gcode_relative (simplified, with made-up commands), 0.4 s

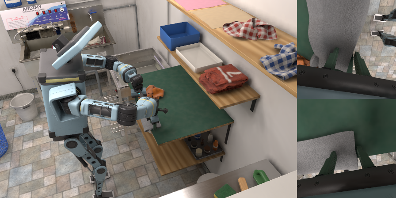R 475 -237 901, 1 8 -100, 0 -100 -8, 52. L 456 19 902, 5 -1 -100, -98 21 -5, 39. Base. Camera 157 -1357 2092, 20 75 -64, 95 -30 -5

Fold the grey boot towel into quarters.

T1 G91 G1 X-0.7 Y5.7 Z0.9 A0.6 B0.3 C0.2 S39.9
T2 G91 G1 X5.3 Y-1.8 Z0.7 A-0.2 B-0.6 C0.0 S27.6
